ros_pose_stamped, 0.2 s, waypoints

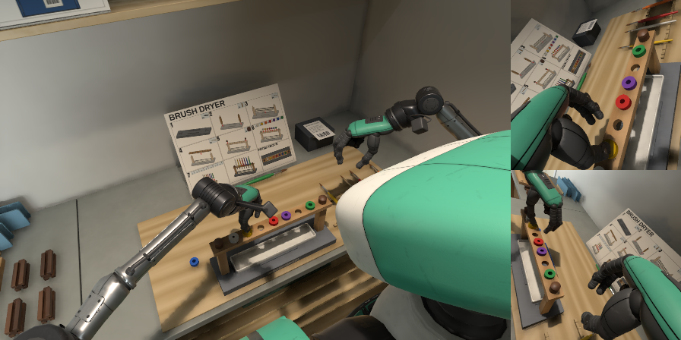R 437 -217 250, 0 25 -97, 72 68 17, 33, tips 15 23 124, 24 71 125, 6 71 125, -10 40 66, -21 39 60. L 448 70 168, 0 -4 -100, -70 72 -3, 33, tips 15 -23 124, 24 -71 126, 6 -71 125, -10 -40 66, -22 -40 59. Base. Camera -1 247 763, 68 -30 -66, -44 -89 -5
right_pose: {position: {x: 0.4370, y: -0.2173, z: 0.2500}, orientation: {x: -0.385, y: -0.914, z: -0.115, w: 0.046}}
right_gripper: {position: 0.0332}
right_thumb: {thumb_x: 0.0147, thumb_y: 0.0226, thumb_z: 0.1240}
right_index: {index_x: 0.0241, index_y: 0.0708, index_z: 0.1254}
right_middle: {middle_x: 0.0062, middle_y: 0.0708, middle_z: 0.1254}
right_ring: {ring_x: -0.0098, ring_y: 0.0400, ring_z: 0.0658}
right_little: {little_x: -0.0214, little_y: 0.0388, little_z: 0.0595}
left_pose: {position: {x: 0.4482, y: 0.0696, z: 0.1682}, orientation: {x: 0.376, y: -0.926, z: 0.020, w: 0.007}}
left_gripper: {position: 0.0329}
left_thumb: {thumb_x: 0.0147, thumb_y: -0.0227, thumb_z: 0.1243}
left_index: {index_x: 0.0236, index_y: -0.0708, index_z: 0.1259}
left_middle: {middle_x: 0.0064, middle_y: -0.0705, middle_z: 0.1249}
left_ring: {ring_x: -0.0099, ring_y: -0.0401, ring_z: 0.0658}
left_little: {little_x: -0.0218, little_y: -0.0395, little_z: 0.0593}
base: {forward: 0.0000, left: 0.0000, turn_left: 0.000}

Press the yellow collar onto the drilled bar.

right_pose: {position: {x: 0.4380, y: -0.2172, z: 0.2499}, orientation: {x: -0.385, y: -0.914, z: -0.114, w: 0.047}}
right_gripper: {position: 0.0329}
right_thumb: {thumb_x: 0.0145, thumb_y: 0.0226, thumb_z: 0.1241}
right_index: {index_x: 0.0241, index_y: 0.0705, index_z: 0.1254}
right_middle: {middle_x: 0.0062, middle_y: 0.0701, middle_z: 0.1253}
right_ring: {ring_x: -0.0099, ring_y: 0.0401, ring_z: 0.0657}
right_little: {little_x: -0.0213, little_y: 0.0388, little_z: 0.0595}
left_pose: {position: {x: 0.4489, y: 0.0720, z: 0.1798}, orientation: {x: 0.376, y: -0.926, z: 0.022, w: 0.007}}
left_gripper: {position: 0.0324}
left_thumb: {thumb_x: 0.0150, thumb_y: -0.0230, thumb_z: 0.1244}
left_index: {index_x: 0.0235, index_y: -0.0715, index_z: 0.1258}
left_middle: {middle_x: 0.0064, middle_y: -0.0706, middle_z: 0.1249}
left_ring: {ring_x: -0.0099, ring_y: -0.0403, ring_z: 0.0655}
left_little: {little_x: -0.0209, little_y: -0.0398, little_z: 0.0593}
